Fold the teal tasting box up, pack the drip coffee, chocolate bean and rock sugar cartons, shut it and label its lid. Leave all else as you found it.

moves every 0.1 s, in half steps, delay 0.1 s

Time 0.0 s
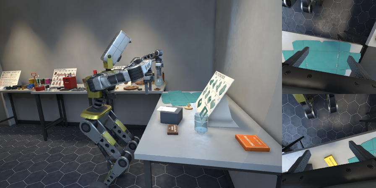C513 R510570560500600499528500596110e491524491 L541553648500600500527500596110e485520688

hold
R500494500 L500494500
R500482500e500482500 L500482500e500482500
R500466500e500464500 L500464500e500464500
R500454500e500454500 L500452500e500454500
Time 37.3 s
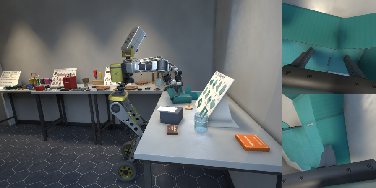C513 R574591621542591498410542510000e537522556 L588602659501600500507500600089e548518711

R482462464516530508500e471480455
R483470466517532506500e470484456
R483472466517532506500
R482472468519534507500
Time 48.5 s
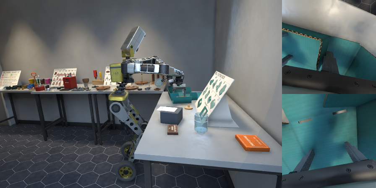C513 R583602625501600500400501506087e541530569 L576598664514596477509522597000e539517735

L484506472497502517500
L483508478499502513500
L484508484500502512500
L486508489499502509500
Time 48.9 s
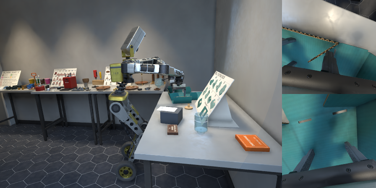C513 R583602625501600500400501506087e541530569 L573599658501597476508524597000e542519731

L486506492
L489506496499500502500
L494504499499500502500
L498504499
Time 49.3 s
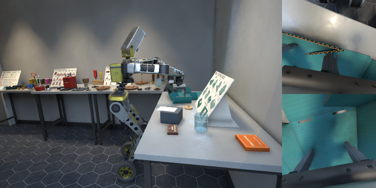C513 R583602625501600500400501506087e541530569 L570600656497597475508525596000e542520730

L501504498
L509502489
L518500478
L531496476502500497500
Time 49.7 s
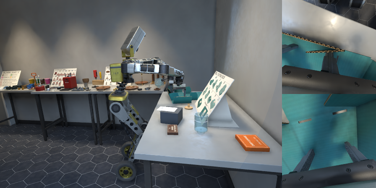C513 R583602625501600500400501506087e541530569 L570600655497597475507525596000e543521729

L543494484501500494500
L547492488501500494500
L545494492501498494500e507492476
L543494495500498493500
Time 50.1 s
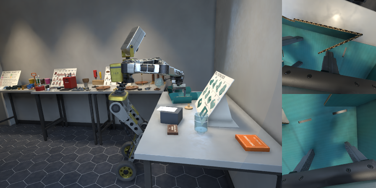C513 R583602625501600500400501506087e541530569 L577598651500597476508524597000e545521724

L541494501500498496500
L533496511507498500500
L523498521514498504500
L519490535520498505500
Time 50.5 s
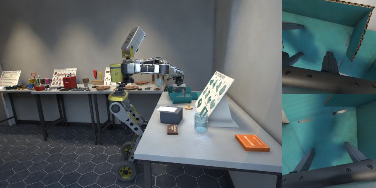C513 R583602625501600500400501506087e541530568 L585597651503598478508521597000e546520720

L521480550525498505500
L516468566524498503500
L508460580521500501500e489462531
L504456586512500500500e481464551
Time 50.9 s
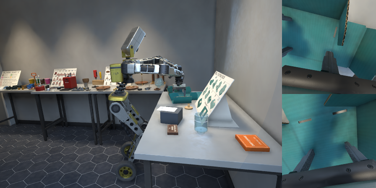C513 R583602625501600500400501506087e541530568 L589592662500600495506505600000e546516719

L501462587e475472562
L499470588e471482564
L500478586e467486562
L498500581
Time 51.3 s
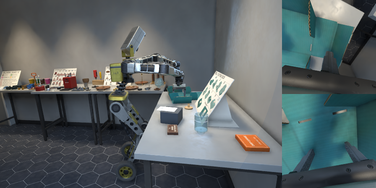C513 R583602625501600500400501506087e541530569 L588583681501600500506500600000e540510732

L497526571
L499560541
L502578513
L502572497
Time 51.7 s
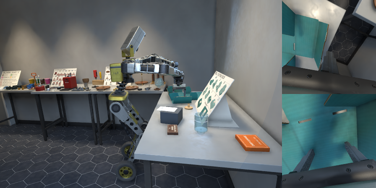C513 R583602625501600500400501506087e541530569 L587588695500600499506501600000e535512741

L502554492
L501530494e505504491
Le503496495
hold
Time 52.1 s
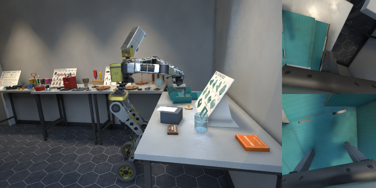C513 R583602625501600500400501506087e541530569 L587599695500600500506500600000e537517739

hold
hold
hold
L504516486
L506526471
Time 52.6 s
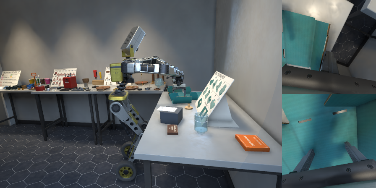C513 R583602625501600500400501506087e541529569 L587599695500600500506500600000e537517739

L511522462
L515514460
L511508467
L504506477
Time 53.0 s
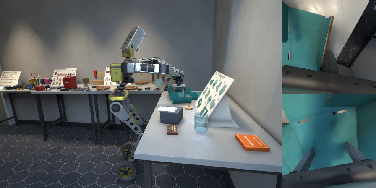C513 R583602625501600500400501506087e541529569 L589603687500600500506500600000e541520733

L503504483
L502502485
L503498488
R497528501 L503492488
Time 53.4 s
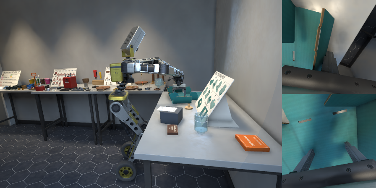C513 R583602625501600500400501506087e541529569 L589603684500600501505499600000e542520731

L503486488496500500500
L503482488493500500500
L502480485487500502500
L502480485481500500500
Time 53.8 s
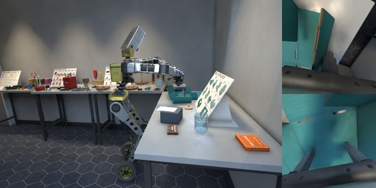C513 R583602625501600500400501506087e541529569 L589600684500600499505501600000e542519731

L501478482478500501500
L502476478476500502500
L501476475473500502500e486498524
L501476471471500501500
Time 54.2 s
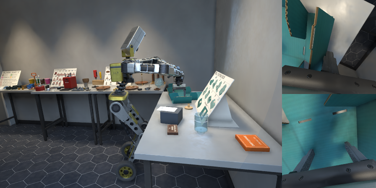C513 R583602625501600500400501506087e541529569 L589595682499599486505514599000e539519736

L502478469471500501500
L501478471474500501500
L501472482488500500500
L503458495504500500500
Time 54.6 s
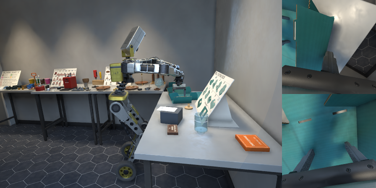C513 R583602625501600500400501506087e541530569 L589589677499594467505533594000e537520740

L510432499519500500500
L515420495527500498513e514438462
L528434480529498494500
L542458465528498489529
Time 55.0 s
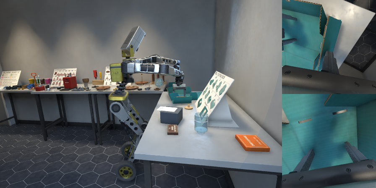C513 R583602625501600500400501506087e541530569 L590576676500597478506522597006e538512736

L556488450524498484500
L567510440520498482507
L573532448512500484500
L574546465505500487500
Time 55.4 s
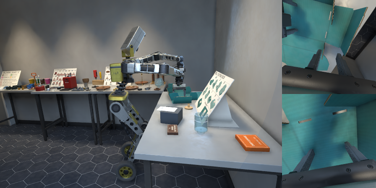C513 R583602625501600500400501506087e541530569 L601571666510599496505503600042e545507718

L565546481502500492500
L548536489501500494500
L528520496
L512510500498500499503
